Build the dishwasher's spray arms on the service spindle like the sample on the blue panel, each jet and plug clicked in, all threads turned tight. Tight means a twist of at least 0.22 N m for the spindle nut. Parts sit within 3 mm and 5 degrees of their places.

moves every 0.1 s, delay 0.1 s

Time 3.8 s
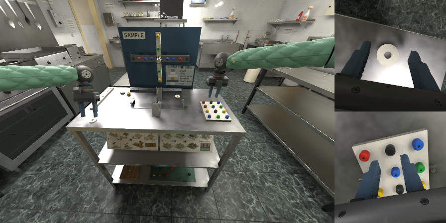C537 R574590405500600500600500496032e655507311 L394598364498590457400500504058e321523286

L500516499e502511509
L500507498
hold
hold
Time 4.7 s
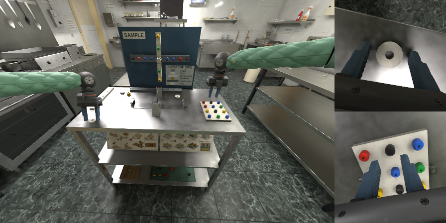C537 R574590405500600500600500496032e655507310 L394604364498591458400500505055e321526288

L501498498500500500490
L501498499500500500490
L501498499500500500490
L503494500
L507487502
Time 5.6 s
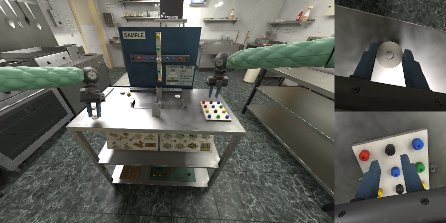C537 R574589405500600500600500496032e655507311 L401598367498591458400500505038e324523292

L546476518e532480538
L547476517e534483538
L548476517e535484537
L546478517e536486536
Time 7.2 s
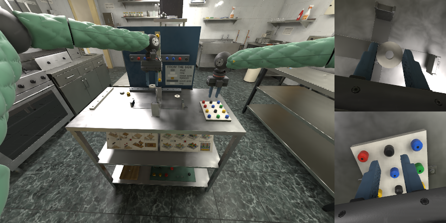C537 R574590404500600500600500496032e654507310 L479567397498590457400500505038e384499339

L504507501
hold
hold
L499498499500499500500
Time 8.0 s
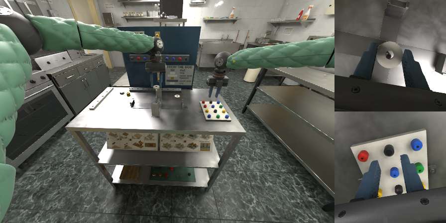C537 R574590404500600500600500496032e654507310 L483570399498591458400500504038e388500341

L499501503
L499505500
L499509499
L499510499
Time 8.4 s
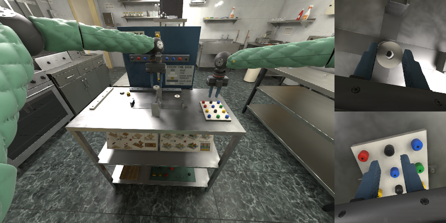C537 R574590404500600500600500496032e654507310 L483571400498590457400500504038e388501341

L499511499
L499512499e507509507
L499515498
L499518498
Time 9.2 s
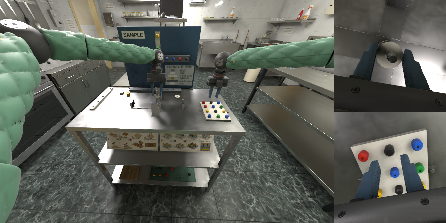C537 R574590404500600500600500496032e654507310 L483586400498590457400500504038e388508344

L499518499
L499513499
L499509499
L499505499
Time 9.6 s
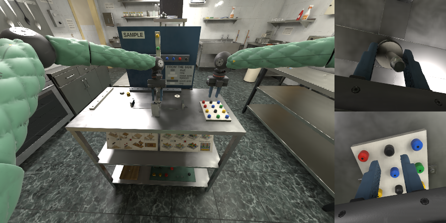C537 R574590404500600500600500496032e654507310 L483595400498590457400500504038e388512346

L499503499
hold
hold
L499499499501500500526
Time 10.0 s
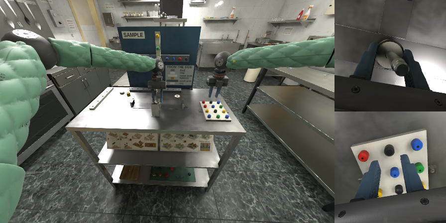C537 R574590404500600500600500496032e654507310 L483597400498591458400500504038e388513346

hold
L499498499
hold
hold
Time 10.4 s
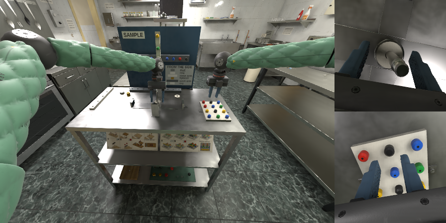C537 R574590404500600500600500496032e654507310 L483597400498591458400500504064e388513346

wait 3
L499498498
L499497499
L499494499
L499490499499497499500
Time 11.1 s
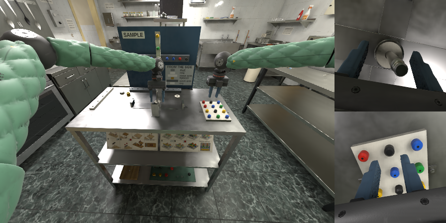C537 R574590404500600500600500496032e654507310 L483596400498591458400500504064e388513346

L500486499498493499500e503500501
L500482499497489498500e501499500
L500478500497486498500
L499477503497483497500
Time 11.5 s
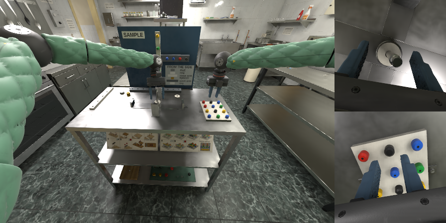C537 R574590404500600500600500496032e654507310 L484590400505589455400502491064e387510344

L499476505497482496500
L498477508497482496500e494502498
L497479511497482496500e496502499
L496483514497482496500e493512501
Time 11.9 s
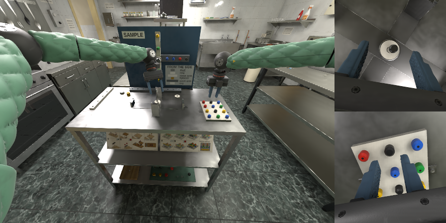C537 R574590404500600500600500496032e654507310 L484580404522587455407506465064e381509341

L494488517497482496500e490525504
L492492520497481495500
L492495521498482495500
L492498521499483495500
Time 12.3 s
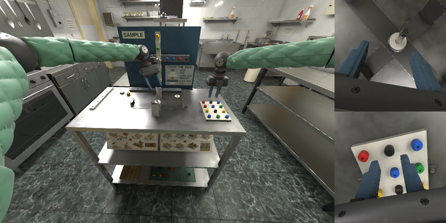C537 R574590404500600500600500496032e654507310 L481576412539583460420509440064e375514340

R500498498 L493501521499482496500e493522503
L492503521499482496500e491528503
L491505522500482495500e492523502
L492506521500482495500e494515500
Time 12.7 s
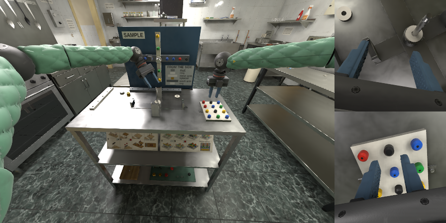C537 R574590404500600500600500496032e655507310 L478577422554579471440512421064e369521339

L492506521501482495500e495512500
L493507521501482495500e495513500
L492507521501482495500e495513500
L492508521502482495500e495513500
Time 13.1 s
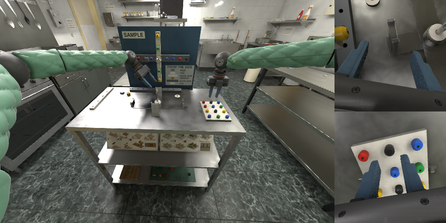C537 R574590404500600500600500496032e655507309 L475581432565575488465516408064e364525337

L492509521502482495500e497511501
L491510522502482495500
L489512524502485496500
L488516527501492498500
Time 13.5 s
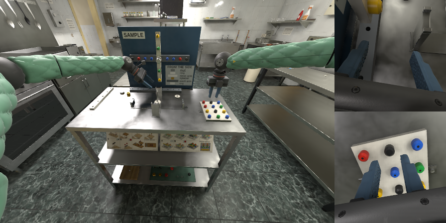C537 R574590404500600500600500496032e655507310 L472586442571570508491520402064e360527334

L487519528e515534517
L490516522e515532516
L493510513
L497501505
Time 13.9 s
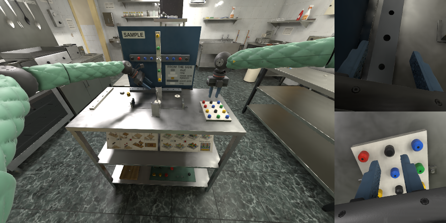C537 R574590404500600499600500496032e655507309 L467593453572569511495520402064e362537337

hold
hold
hold
hold
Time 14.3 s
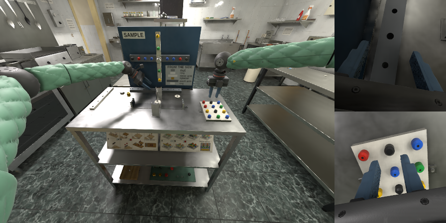C537 R574590404500600500600500496032e655507309 L467593454571569511495521402064e363538338

hold
L499499499
L498499498
hold
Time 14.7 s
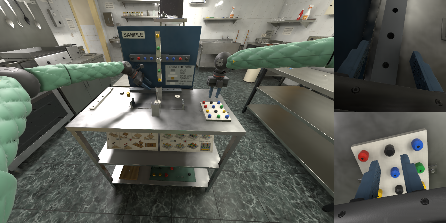C537 R574590404500600500600500496032e655507309 L467594454571569511495521402064e363538338

hold
hold
L506504500500499500500
L512509501
L516512501
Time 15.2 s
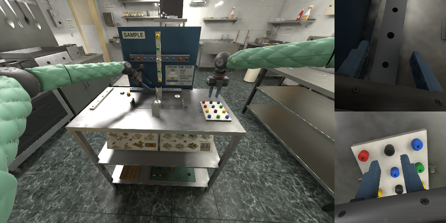C537 R574590404500600500600500496032e655507309 L467595454571569512496521402064e363539339

L516513501
L512510501
L507505500
L503501499
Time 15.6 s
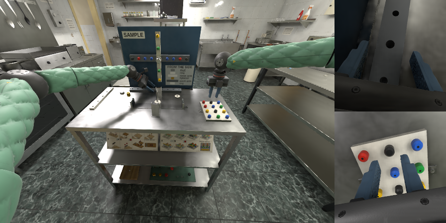C537 R574590404500600500600500496032e655507309 L474601455571569512496520402064e367541341

hold
hold
hold
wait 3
L499498499501500500460
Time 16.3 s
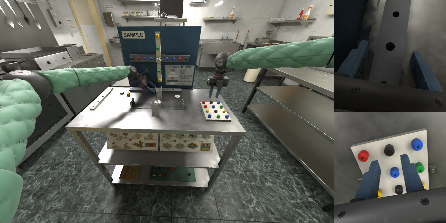C537 R574590404500600500600500496032e655507309 L474601455571569512496521402064e368542342

L499498499501500500460
L499498499500500500460
L500498498500500500460
L500498498500500500490
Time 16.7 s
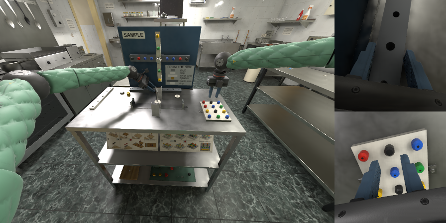C537 R574590404500600500600500496032e655507309 L474601455571569512496521402044e368542342

L500498499500500500490
L499495498500500500490
L498491495e505499503
L495485488e499494499
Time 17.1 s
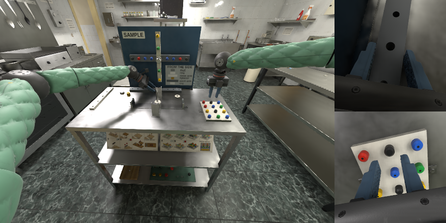C537 R574590404500600500600500496032e655507309 L474601454571569512496521402044e367542341

L493482479
L490478473
L490474470
L493468471e487486488
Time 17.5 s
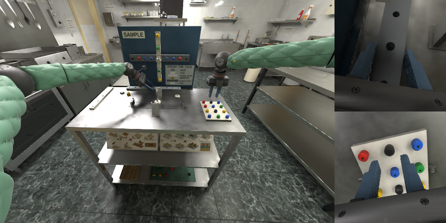C537 R574589404500600500600500496032e655507309 L471593445571569513496521402044e361536336

L499463475e493482491
L504458480499500500500
L508455484498500500500
L511457484
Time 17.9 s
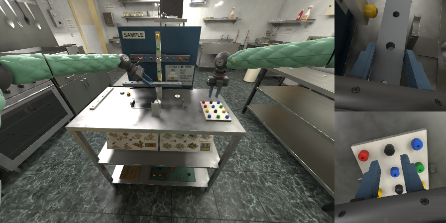C537 R574590404500600500600500496032e655507310 L472577436571569512497520402044e354527330

L511465482499501500500e506486501
L510474477e502488498
L510482471499500500500e498491495
L509491463e494495493
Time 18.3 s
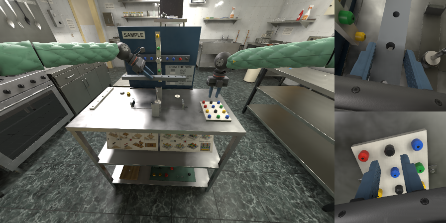C537 R574590404500600500600500496032e655507310 L476564427571570510496519402044e353519326

L509497457498500499500e491497491
L508502456e491499491
L508506459499501500500e493501493
L506506468e495503496
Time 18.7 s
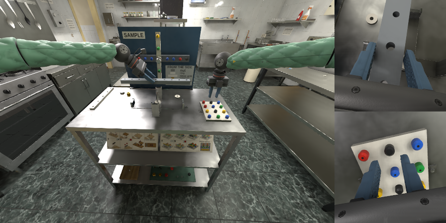C537 R574590405500600500600500496032e655507310 L480564409571570509497517401044e348514320

L503506479499500500500e498504500
L502505488
hold
L500499498
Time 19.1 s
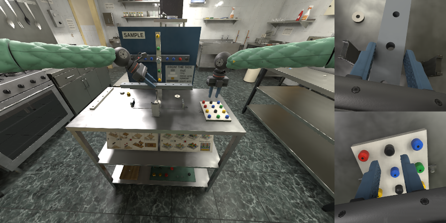C537 R574590405500600500600500496032e655507310 L482567402571570509496516401044e345514317

hold
hold
L499497499503501499500
L499498499505501499500
L499502499
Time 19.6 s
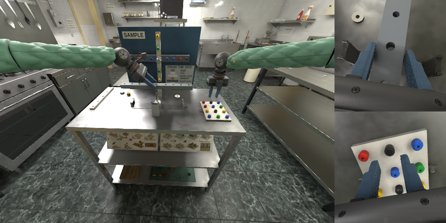C537 R574590405500600500600500496032e655507310 L482567402571570509496517402044e345514317

L499505499
L500508498
L500510498
L500511499
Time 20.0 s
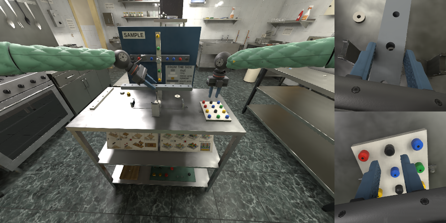C537 R574590405500600500600500496032e655507310 L482570402571569511496520402044e344516317

L500512499
L500516499e504509508
L499519498e504510508
L499520498e503514508
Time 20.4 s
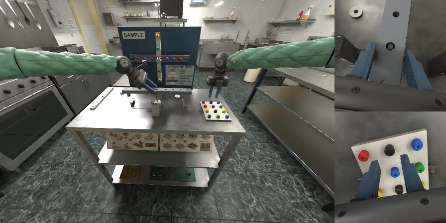C537 R574590405500600500600500496032e655507310 L482577402571569511496520402044e344518318

L499521499e504514509
L500519499e505511509
L500514499
L500510499
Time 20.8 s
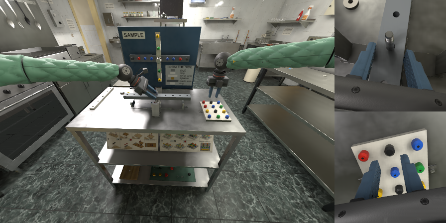C537 R574590405500600500600500496032e655507310 L482586401572569511496520402043e344522319

L499506499
L499504499
L499503499
L500503499
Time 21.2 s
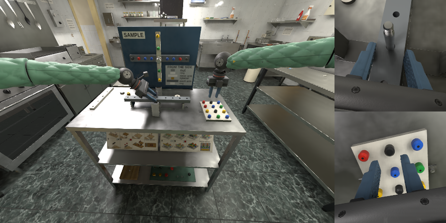C537 R574590405500600500600500496032e655507310 L482590402572569511496520402043e344524320

L500503499
hold
L500503499
hold
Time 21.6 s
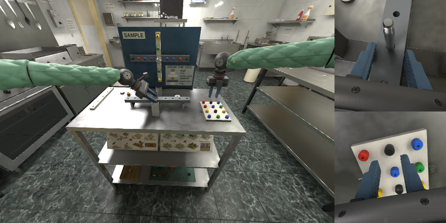C537 R574590405500600500600500496032e655507310 L482591402572569511496520402043e344525320

hold
L500501498501499500500
L500499498501497500500
hold
hold
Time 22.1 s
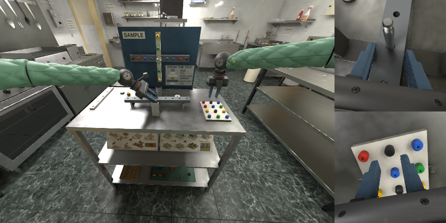C537 R574590405500600500600500496032e655507310 L482591402571569513497521402043e344524320

L499498498500502500500
L499498499500505499500
hold
L500499499
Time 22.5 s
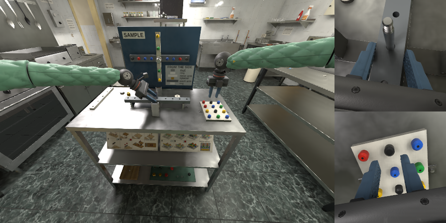C537 R574590405500600500600500496032e655507310 L482591402572568510495520402043e344525320

L500499499500500501500
L500500498500499501500
hold
hold
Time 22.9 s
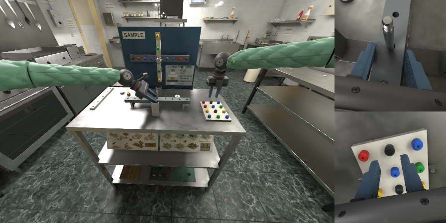C537 R574590405500600500600500496032e655507310 L482592402572569511495520402043e344525320

L500499499500500500512
L500498499
hold
L500497499
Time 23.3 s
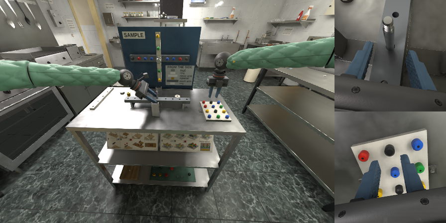C537 R574590405500600500600500496032e655507310 L482592402572569511495520402055e344525320

L500496499
L500495499
L499489499500500502500
L497483500500501503500
